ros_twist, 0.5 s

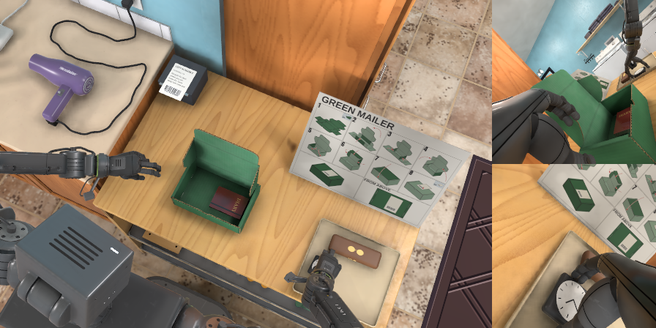R 387 -372 797, 0 0 -100, 99 -11 -1, 72, tips 13 -3 104, 20 82 105, 5 82 105, -8 34 55, -18 33 50. L 401 157 935, 28 -49 -82, -41 71 -57, 46, tips 12 -10 105, 20 -68 105, 6 -69 106, -8 -34 55, -18 -33 50. Base. Camera 86 -252 2230, 33 13 -94, 41 -91 2

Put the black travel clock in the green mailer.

right_twist: {linear: {x: -0.001, y: -0.001, z: 0.000}, angular: {x: 0.00, y: 0.00, z: -0.02}}
right_gripper: {position: 0.072}
right_thumb: {thumb_x: 0.000, thumb_y: 0.000, thumb_z: 0.000}
right_index: {index_x: 0.000, index_y: 0.000, index_z: 0.000}
right_middle: {middle_x: 0.000, middle_y: 0.000, middle_z: 0.000}
right_ring: {ring_x: 0.000, ring_y: 0.000, ring_z: 0.000}
right_little: {little_x: 0.000, little_y: 0.000, little_z: 0.000}
left_twist: {linear: {x: 0.000, y: 0.000, z: 0.000}, angular: {x: 0.00, y: 0.00, z: 0.00}}
left_gripper: {position: 0.046}
left_thumb: {thumb_x: 0.000, thumb_y: 0.000, thumb_z: 0.000}
left_index: {index_x: 0.000, index_y: 0.000, index_z: 0.000}
left_middle: {middle_x: 0.000, middle_y: 0.000, middle_z: 0.000}
left_ring: {ring_x: 0.000, ring_y: 0.000, ring_z: 0.000}
left_little: {little_x: 0.000, little_y: 0.000, little_z: 0.000}
cmd_vel: {linear: {x: 0.000, y: 0.000}, angular: {z: 0.000}}
